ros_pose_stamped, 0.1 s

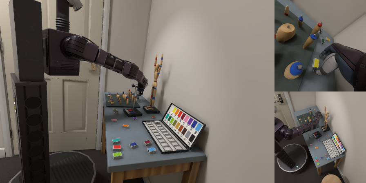R 642 -78 26, 0 0 -100, 65 76 0, 25, tips 12 13 104, 12 66 106, 5 36 62, -9 34 55, -18 33 50. Base. Camera -197 -820 345, 72 65 -22, 69 -72 12
pose: {position: {x: 0.6417, y: -0.0781, z: 0.0260}, orientation: {x: 0.349, y: 0.937, z: 0.000, w: 0.000}}
gripper: {position: 0.0252}
thumb: {thumb_x: 0.0122, thumb_y: 0.0132, thumb_z: 0.1044}
index: {index_x: 0.0124, index_y: 0.0655, index_z: 0.1058}
middle: {middle_x: 0.0054, middle_y: 0.0363, middle_z: 0.0621}
ring: {ring_x: -0.0086, ring_y: 0.0343, ring_z: 0.0552}
little: {little_x: -0.0177, little_y: 0.0333, little_z: 0.0495}
base: {forward: 0.0000, left: 0.0000, turn_left: 0.000}

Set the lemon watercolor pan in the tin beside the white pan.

pose: {position: {x: 0.6412, y: -0.0786, z: 0.0212}, orientation: {x: 0.349, y: 0.937, z: 0.000, w: 0.000}}
gripper: {position: 0.0209}
thumb: {thumb_x: 0.0122, thumb_y: 0.0182, thumb_z: 0.1044}
index: {index_x: 0.0124, index_y: 0.0595, index_z: 0.1048}
middle: {middle_x: 0.0054, middle_y: 0.0364, middle_z: 0.0622}
ring: {ring_x: -0.0087, ring_y: 0.0343, ring_z: 0.0553}
little: {little_x: -0.0174, little_y: 0.0333, little_z: 0.0496}
base: {forward: 0.0000, left: 0.0001, turn_left: 0.000}
